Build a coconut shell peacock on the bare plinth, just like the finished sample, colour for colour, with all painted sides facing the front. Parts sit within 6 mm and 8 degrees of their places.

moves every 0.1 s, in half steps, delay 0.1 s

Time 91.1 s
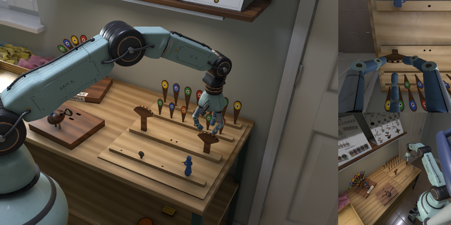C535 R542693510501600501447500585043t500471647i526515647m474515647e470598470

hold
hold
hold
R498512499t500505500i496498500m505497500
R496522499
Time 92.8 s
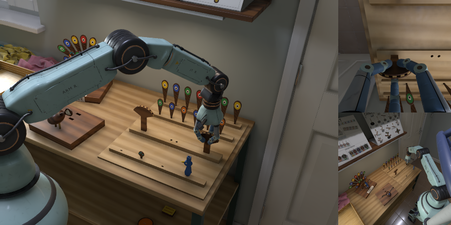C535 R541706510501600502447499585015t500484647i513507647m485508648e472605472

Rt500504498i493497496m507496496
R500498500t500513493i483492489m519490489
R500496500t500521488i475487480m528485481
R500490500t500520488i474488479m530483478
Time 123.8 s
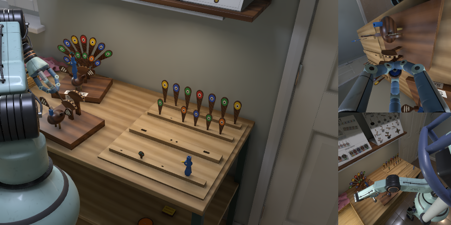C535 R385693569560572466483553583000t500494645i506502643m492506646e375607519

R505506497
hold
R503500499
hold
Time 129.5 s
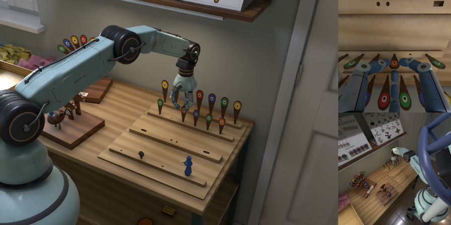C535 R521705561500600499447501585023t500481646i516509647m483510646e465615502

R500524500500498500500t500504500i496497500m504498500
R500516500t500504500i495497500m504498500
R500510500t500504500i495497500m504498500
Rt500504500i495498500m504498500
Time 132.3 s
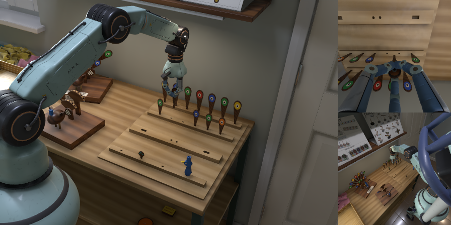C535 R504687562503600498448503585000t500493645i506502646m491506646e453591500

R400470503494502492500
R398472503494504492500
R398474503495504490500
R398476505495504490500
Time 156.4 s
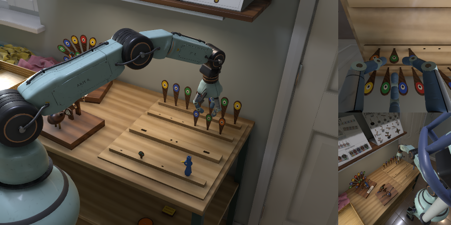C535 R545699548508599513447493584041t500471647i525514646m475515647e474611490

R502524501t500505500i496498500m505497500
R502528501t500505500i495497500m505497500
R500534500t500505500i495497500m505497500
R498532499t500505500i495497500m505497500
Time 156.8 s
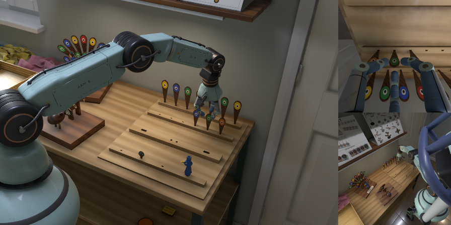C535 R546703548508599513447493584030t500477647i520512647m480511647e475614491

R500526500t500505500i495497500m505497500
R500522500t500505500i495497500m505497500
R500516500t500505500i495497500m505497500
R500508500t500505500i495497499m506497499
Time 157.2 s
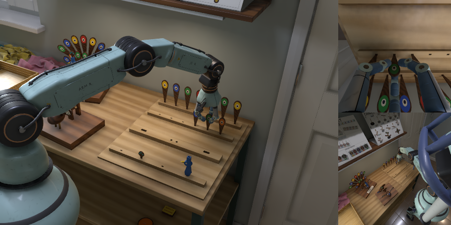C535 R545710548507599513447493584017t500483647i515508647m486508647e476617491

R500504500t500505500i494497499m506497499
Rt500505500i495497500m505497500
Rt500504498i495498497m505497497
Rt500511493i485492490m517490488
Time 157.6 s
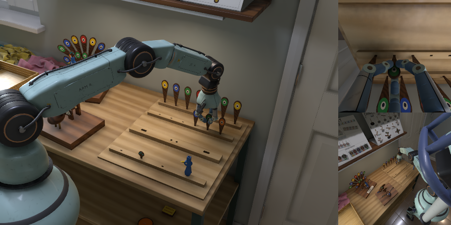C535 R545711548508599513447493584006t500489647i509505647m490506648e476618491

Rt500518488i477488481m527484478
Rt500519487i476489481m529483475
Rt500518489i476489481m528483477
Rt500518488m527483477
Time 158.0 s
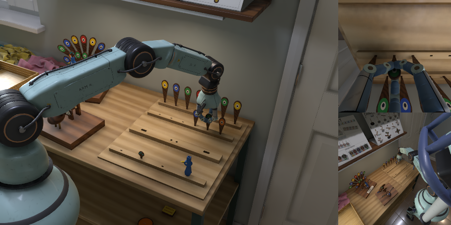C535 R545711548507599513447493584000t500492644i507501644m492506646e476618491

R500496500m526483478
R500490500
R500482500
R500474500
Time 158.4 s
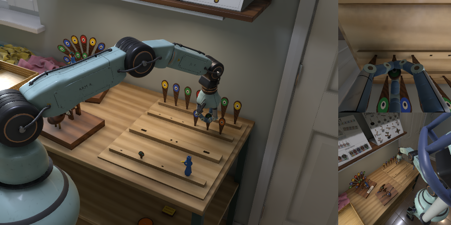C535 R545710548507599513447493584000t500492644i507500644m493506646e476618491

R500464500
R500460500
R500464500
R500476500
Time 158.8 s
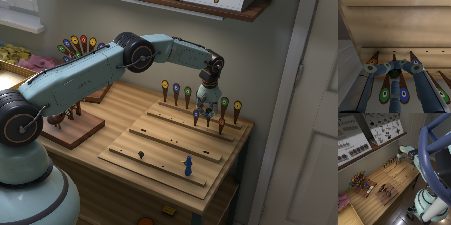C535 R545703548508599513447493584000t500493644i507500644m493506646e475613491

R500488500
hold
hold
hold
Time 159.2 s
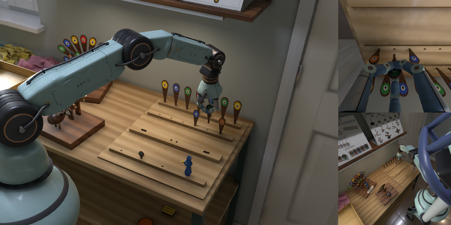C535 R545699548508599513447493584000t500493644i507500644m493506646e474611490

R498482499
R494462500
R472446502
R445440501
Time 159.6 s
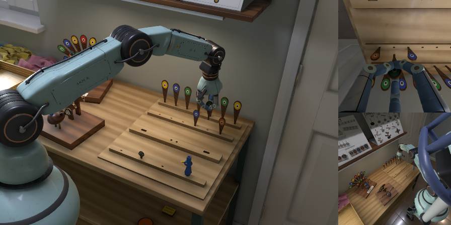C535 R543693548508599513447493584000t500493644i507500644m493506646e472604490

R422440502
R408446504
R402450504499502502500
R400456503499504504500
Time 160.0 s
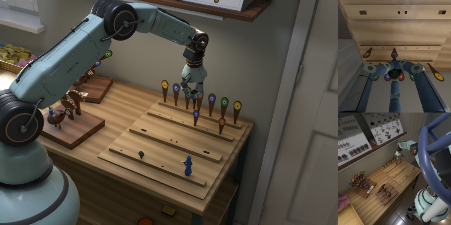C535 R527682549508599513447493584000t500493644i507500644m493506646e463588488

R398460505498506506500
R393464505499508508500
R393468505499510508500
R393472505499510508500
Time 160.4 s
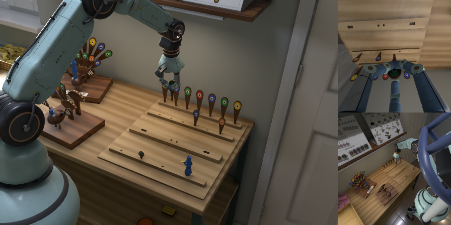C535 R504673549506599513452491587000t500493644i507500644m493506646e450572486

R391476505499510508500
R391478507499510508500
R391482507499510508500
R391484507499512508500
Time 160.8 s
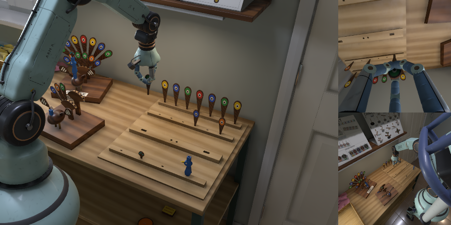C535 R481668551502599513459489590000t500493644i507500644m493506646e437563483

R391488505499512508500
R389490504499510508500
R391494505499510508500
R391498507501510509500
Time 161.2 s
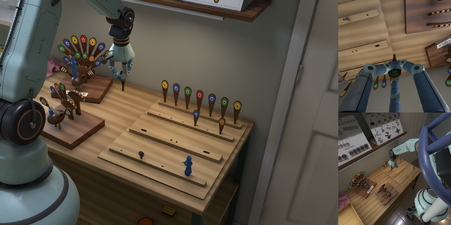C535 R456666551498599513467487594000t500493644i507500644m493506646e427557479

R393504507502508507500
R391508505500508506500
R389512506
R391518507499502502500
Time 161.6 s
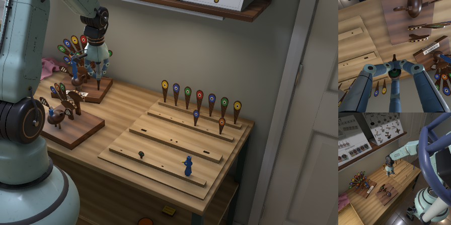C535 R432667553495599514474485595000t500493644i507500644m493506646e418553477

R395524506
R399530505
R418538505
R444544505
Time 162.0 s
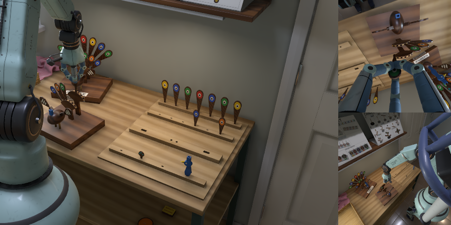C535 R408674554495599514474485596000t500493644i507500644m493506646e409554481

R472536503501500503500
R491524501
R498512499
R500506500
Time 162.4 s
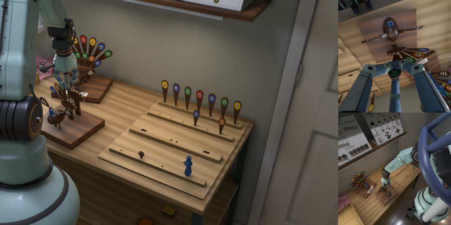C535 R404680555494599514475485596000t500493644i507500644m493506646e408556484

hold
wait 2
R499502502
R498504506498498499500
R497506510
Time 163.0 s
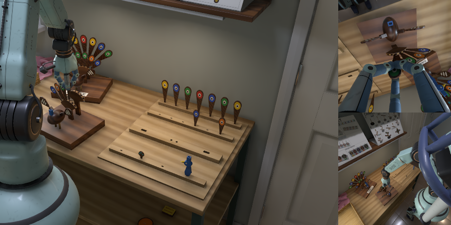C535 R404680555494599514474485595000t500493644i507500644m493506646e408557486

R498506512498496499500
R499506510498496499500
R498508506
R499508502
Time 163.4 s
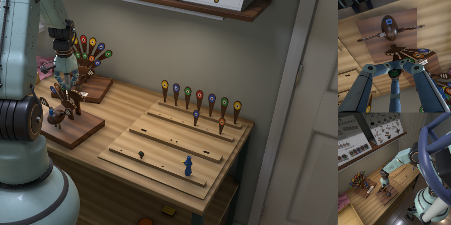C535 R404682557494599512472487595000t500493644i507500644m493506646e408559488

R500506500
R500506500
R500506500
R500506500
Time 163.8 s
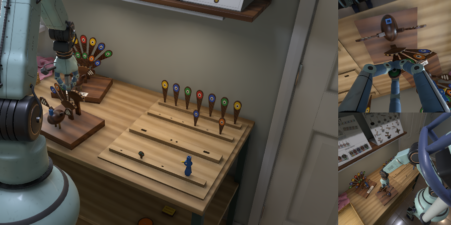C535 R404683557494599512472487595000t500493644i507500644m493506646e408559489

R498506499
R498508499
R499510502
R499510502
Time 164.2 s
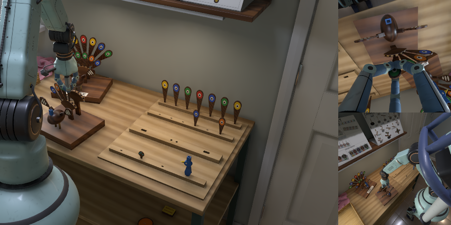C535 R404685557494599512472486595000t500493644i507500644m493506646e408560490

R500510500
R498508499
R497508501
R499506502
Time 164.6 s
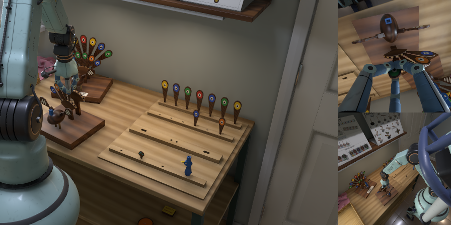C535 R403687557494599512472487595000t500493644i507500644m493506646e408561491

hold
R500500500
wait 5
Rt500510495i487495492m514490491
Rt500499500i499500500m501500500
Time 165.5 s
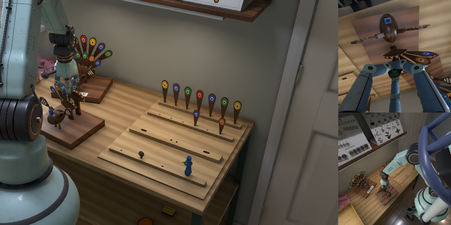C535 R403687558494599512472486595000t500493644i507500643m493506646e408561491

Rt500498500i502501500m498501500
Rt500496500i503502500m497502500
Rt500490500i509506500m490505499
Rt500484501i515512502m482508499
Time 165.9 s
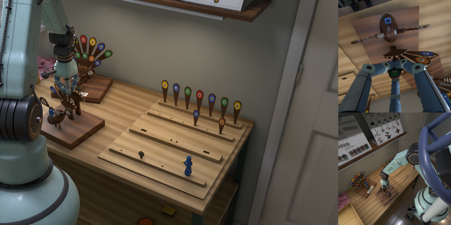C535 R403687558494599512472486595005t500489645i509501644m491508646e407561491

Rt500485501i514512502m485507500
Rt500490501i510508502m491504501
Ri505504501m497501501
hold
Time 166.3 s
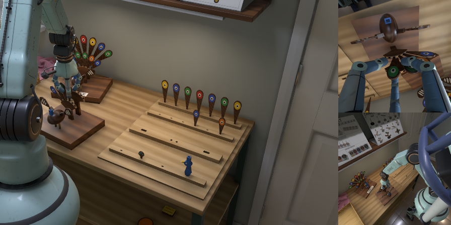C535 R403687558494599512472486595040t500472646i524513646m475515646e407561491

R501500498
hold
R501498498
R501496498
R506490494
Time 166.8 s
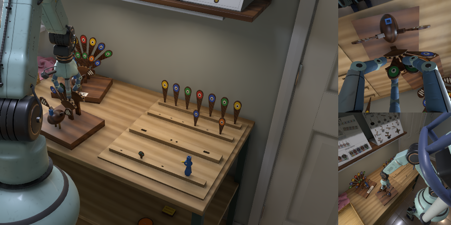C535 R403687557494599512472486595042t500472646i525514646m475515647e408561491

R516480488
R524470485
R526464483
R533464483
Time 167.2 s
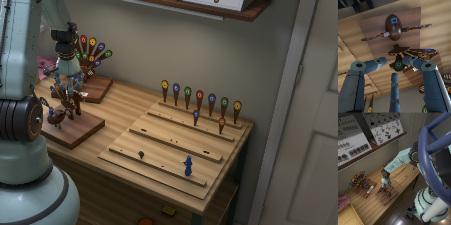C535 R407682555494599513472486595042t500471646i525514646m475515647e409558487

R540472486
R557476487
R580476488
R597480487
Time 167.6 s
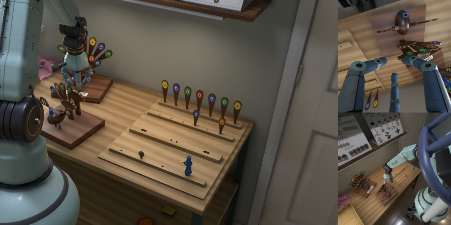C535 R421675551494599512472486595042t500471646i525514646m475515647e414554480

R604486490
R608492491
R608498491
R607500493501498498500
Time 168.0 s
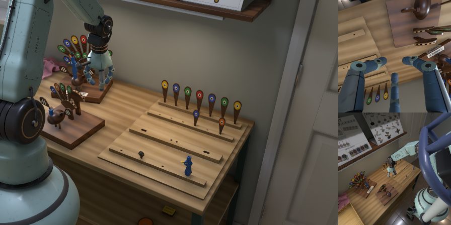C535 R444673549494599512472486595042t500471646i525514646m475515647e422555479

R606504492501498496500
R606506492500496494500
R607508493500494494500
R605510494502492492500
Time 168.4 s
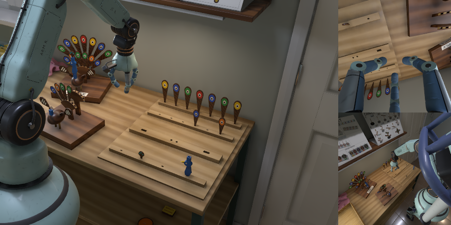C535 R467674547496599513468487594042t500471646i525514646m475515647e432560481

R607510495503492490500
R607510493503492490500
R605512494503492490500
R607514495503492490500
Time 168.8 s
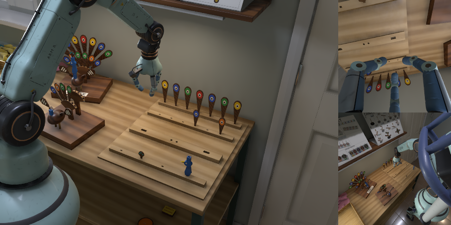C535 R491676545501599515462487591042t500471646i525514646m475515647e443566483

R607514495504492493500
R607516495505492491500
R607518493503492490500
R607518493503492490500
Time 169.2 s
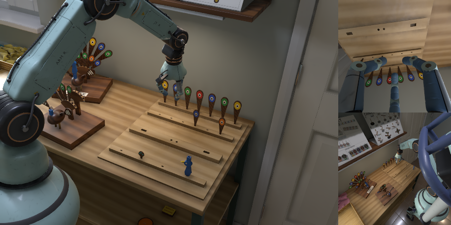C535 R511679544504598517456487589042t500471646i525514646m475515647e452572483

R605520494503492490500
R603522493503492490500
R605526494505492491500
R602530495504494493500
